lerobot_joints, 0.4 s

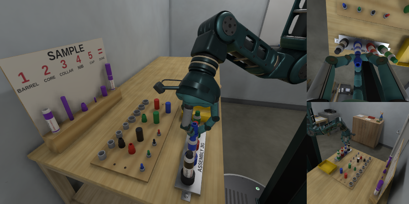R joints -32 -5 125 24 -88 147, 314 199 139, 0 -1 -100, -32 -95 1, 15, tips 0 -16 151, 13 8 152, -13 8 151. Torso joints 805. Base. Camera 289 520 406, 35 -79 -50, -93 -36 -6
{"j1.pos": -32.4, "j2.pos": -4.8, "j3.pos": 125.4, "j4.pos": 23.5, "j5.pos": -87.9, "j6.pos": 147.1, "grip.pos": 10, "thumb_x.pos": 0.0, "thumb_y.pos": -15.8, "thumb_z.pos": 151.0, "index_x.pos": 13.5, "index_y.pos": 7.8, "index_z.pos": 151.7, "middle_x.pos": -13.3, "middle_y.pos": 7.7, "middle_z.pos": 151.4, "t1.pos": 805.0, "forward.pos": 0.0, "left.pos": 0.0, "turn_left.pos": 0.0}

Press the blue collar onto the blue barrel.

{"j1.pos": -32.7, "j2.pos": -6.0, "j3.pos": 122.3, "j4.pos": 23.2, "j5.pos": -84.0, "j6.pos": 145.4, "grip.pos": 9, "thumb_x.pos": 0.0, "thumb_y.pos": 7.0, "thumb_z.pos": 136.9, "index_x.pos": -15.9, "index_y.pos": -9.9, "index_z.pos": 128.5, "middle_x.pos": 16.0, "middle_y.pos": -8.9, "middle_z.pos": 128.2, "t1.pos": 805.0, "forward.pos": 0.1, "left.pos": 0.0, "turn_left.pos": 0.0}
